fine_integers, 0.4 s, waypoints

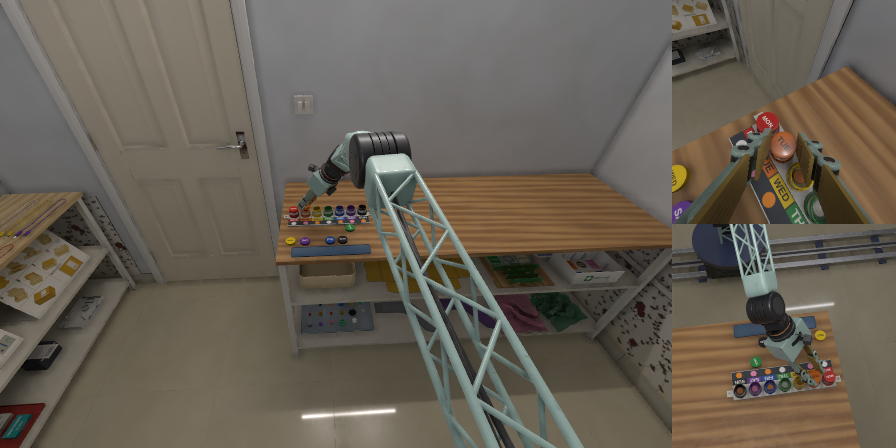R 1215 271 81, 37 45 -81, 77 -64 0, 42. Camera 66 205 870, 78 -5 -62, -6 -100 0
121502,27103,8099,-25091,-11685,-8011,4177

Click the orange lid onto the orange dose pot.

121172,26528,7413,-24126,-11287,-9551,3190
